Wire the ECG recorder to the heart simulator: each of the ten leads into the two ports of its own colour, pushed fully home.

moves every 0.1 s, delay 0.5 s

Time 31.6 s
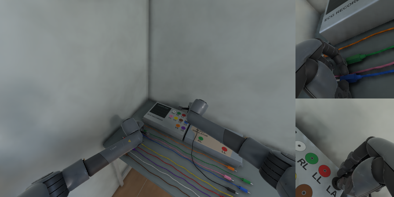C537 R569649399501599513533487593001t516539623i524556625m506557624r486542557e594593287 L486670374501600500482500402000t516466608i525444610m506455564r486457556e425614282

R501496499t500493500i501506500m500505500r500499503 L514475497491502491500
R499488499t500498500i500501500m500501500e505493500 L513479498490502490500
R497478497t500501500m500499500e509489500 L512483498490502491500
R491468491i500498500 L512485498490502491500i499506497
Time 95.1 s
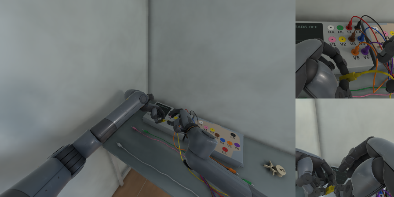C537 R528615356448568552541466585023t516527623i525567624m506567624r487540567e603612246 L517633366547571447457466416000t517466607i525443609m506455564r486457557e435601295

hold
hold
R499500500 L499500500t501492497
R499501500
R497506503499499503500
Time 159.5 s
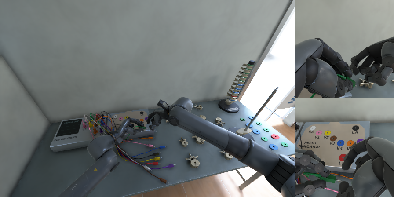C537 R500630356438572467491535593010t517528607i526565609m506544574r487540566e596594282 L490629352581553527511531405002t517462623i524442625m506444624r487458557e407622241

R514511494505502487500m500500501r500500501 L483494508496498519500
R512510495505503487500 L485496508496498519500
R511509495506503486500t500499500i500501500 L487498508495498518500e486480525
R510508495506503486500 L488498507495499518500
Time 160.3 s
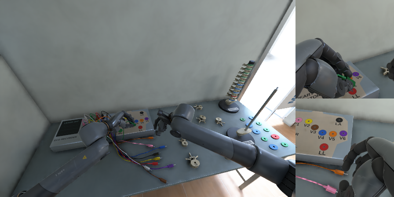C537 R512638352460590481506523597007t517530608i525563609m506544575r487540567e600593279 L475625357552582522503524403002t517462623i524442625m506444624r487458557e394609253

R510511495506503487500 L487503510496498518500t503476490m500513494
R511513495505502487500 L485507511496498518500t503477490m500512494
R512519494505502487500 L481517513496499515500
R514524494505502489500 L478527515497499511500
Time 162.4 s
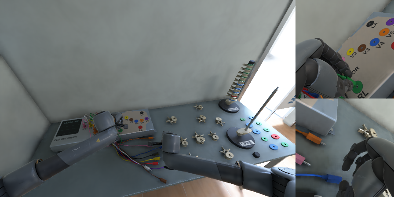C537 R523666349500600500518500598008t517529608i525564609m506544575r487540567e595601277 L457645368498599511498511401002t517462623i524442625m506444625r486457557e396601271

Rt501501499i500496498m500500499r500500499 L499513500t504470485i499517493m500516491
Rt501506496i499492495m500499497r500500497 L499513500t504469484i499518492
Rt501510494i499489493 L499516499
Ri499491495m500500497r500500497 L499519499
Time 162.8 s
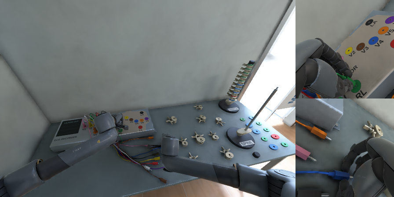C537 R523669350500600500518500598003t517532608i525561609m506544575r487540567e594602277 L457647368498599512498511401002t517462623i524442625m506444624r486457557e396601271

Rt502511496i499490496m500500497r500500497 L499521499
Rm500500497r500500497
Rt503511496i499490495m500500497r500500497
Rt503512495i499489494m500500497r500500497
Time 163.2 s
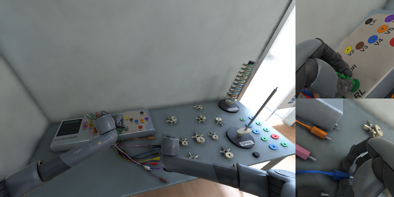C537 R523669350500600500518500598000t517533607i525558608m506543573r487540565e594602278 L456649369498599513497513401001t517461622i524442625m506445624r486457557e396602271

hold
Rm500500497r500501497
hold
R500503503
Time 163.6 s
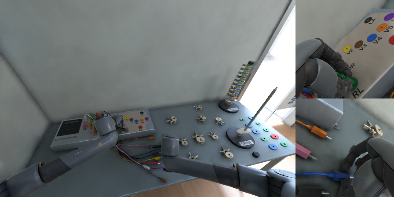C537 R523669350500600501518499598000t516534607i525557608m506543570r487540561e594602278 L456650369498599514497514401001t517461622i524442624m506445624r486457557e397603271

R500504505m500501498r500501499
hold
hold
hold
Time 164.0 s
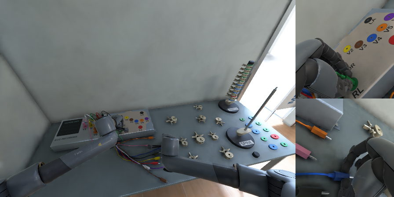C537 R523669350500600501518499598000t516534607i525557608m506543566r487541557e594602278 L456650369498599514497514401001t517461622i524442624m506445624r486457557e397603271

R500494503 L500508500t502482493i499510497m500509496
R498483503499500500500 L500501500t500498500i500501500m500501500
R493471504498499504500 L500499500t500501500i500499500m500499500
R490466502496499508500e507486506 L500499500t500501500
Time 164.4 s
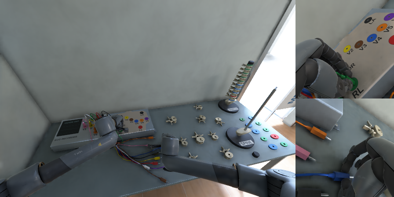C537 R523669351500600501518499598000t516534607i525557608m506544564r487542557e593602278 L456650369498599514497514401001t517461622i524442624m506445624r486457557e397603271

R489468502494499511500 Lt500501499i500498499m500498499
R488475503493499513500 L500496500t500502499i500498499m500497499
R488480503493499514500 L501486499t500508500i501493500m500491500r500501503
R489482503494498514500 L503474497t500508501i501493500m500490500r500501505
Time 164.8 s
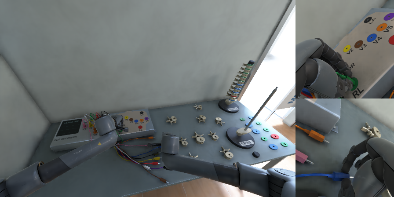C538 R521662350497600499517501598000t516535607i525557609m506544564r487542557e595600277 L456649368498599512498512401004t517463623i525441625m506444625r486457557e396602270

R489484502494498514500 L506463493501500497500i500495500r500501505e491488502
R489486502494499514500 L509457489502501493500i500499500m500498501r500501505
R488486503494499514500 L510462488504502488500i500501500r500501505
R487487503493498514500 L510472487505502484500t500501500m500502500r500501504
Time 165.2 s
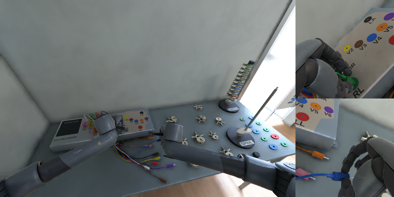C538 R516651351479597490514514598000t516535607i525557609m506544564r487542557e597596279 L457647368498599511497511401012t517466622i525437624m506439624r486457557e396602270

R485487503493498514500 L510480487505501482500i500501500
R483487503494499513500 L510484488505502482500
R480485504494499513500 L510487488505502482500
R477484505494499513500 L511489487505502482500
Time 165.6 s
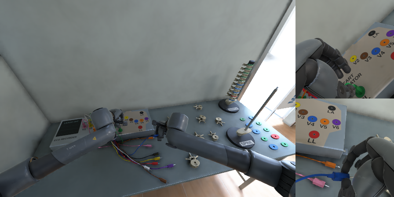C537 R511645352462591482509523597000t516535607i525557609m506544564r487542557e598595279 L460632365505599514497514401023t517472623i525432624m506432625r487459563e392598269

R478486504496499509500t505511495m500501499r500501500 L513490486506502482500
R483490502498499504500 L515491486506502482500
R490494501499500502500 L519493484505502482500
L523495483505501483500
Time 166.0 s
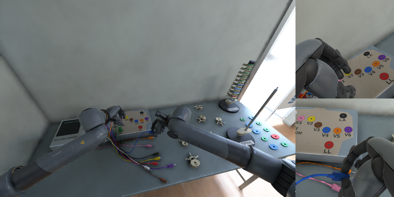C537 R503639353446579472501534594000t516535607i525557609m506544564r487542557e596595281 L465623360531593521500522403022t517472623i525433624m506434624r487459566e389600259

L523500487504501488500
L520504492503501493500
L512504496
L504503499500500499500
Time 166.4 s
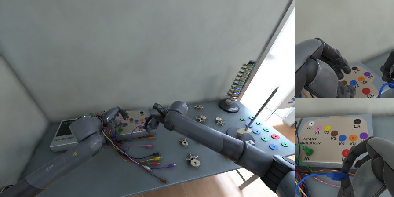C537 R494633354437571467495539592000t517534607i525557609m506545563r486543557e592596284 L473618353558577527504531405022t517473623i525433624m506434624r487459566e391608248

hold
hold
hold
hold
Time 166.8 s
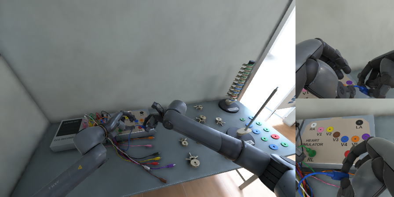C537 R494633354437570467495539592000t517534607i525557609m506545563r486543557e592596284 L481618349567568530508534406022t517473623i525433624m506434624r487459566e398615242

R500499499
R500499498e503496501
R500499498e503496501
Re501499500
hold
